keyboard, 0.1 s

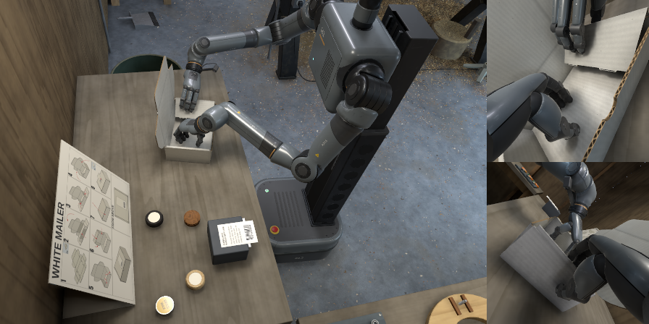R -111 1045 1076, -22 88 -43, 7 -43 -90, 38, tips 17 20 123, 26 74 124, 6 74 124, -15 71 121. L -90 1086 934, 0 100 0, 86 0 -51, 42, tips 16 -18 123, 26 -75 125, 6 -76 125, -15 -76 121. Base. Camera 1105, 8 79 61, 99 -10 0

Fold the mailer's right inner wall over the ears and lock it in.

R> a1 f3 w1 i2 j2 x6 middle 0 -1 0 L> x17
